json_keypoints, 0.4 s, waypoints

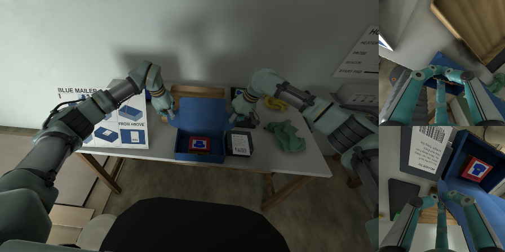R 622 -133 176, 16 20 -97, 11 97 22, 0, tips 0 -6 145, 9 4 146, -4 3 145. L 618 152 177, 17 -19 -97, 92 -32 23, 0, tips 0 6 145, 7 -2 146, -7 -6 146. Base. Head 6 48. Camera 106 9 690, 66 7 -75, 11 -99 0
{"right": {"points": [603.1, -156.7, 292.0, 620.8, -142.7, 173.7, 623.0, -123.3, 178.0], "thumb": [0.0, -6.4, 145.4], "index": [9.3, 3.6, 146.0], "middle": [-4.4, 2.6, 145.3]}, "left": {"points": [597.4, 175.3, 292.8, 627.0, 148.7, 179.2, 608.6, 155.2, 174.6], "thumb": [0.0, 5.7, 145.2], "index": [6.8, -1.6, 146.0], "middle": [-6.7, -6.0, 145.6]}, "base": [0.0, 0.0, 0.000], "head": [0.109, 0.838]}

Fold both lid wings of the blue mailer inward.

{"right": {"points": [585.0, -136.6, 292.9, 599.5, -141.8, 171.3, 622.0, -98.0, 182.6], "thumb": [0.0, 16.6, 128.8], "index": [-22.0, -12.7, 119.6], "middle": [23.8, -13.9, 119.3]}, "left": {"points": [580.1, 155.3, 293.3, 631.9, 139.5, 183.3, 582.8, 139.1, 171.8], "thumb": [0.0, -17.8, 128.5], "index": [-23.5, 12.7, 119.3], "middle": [21.3, 14.0, 120.6]}, "head": [0.107, 0.838]}
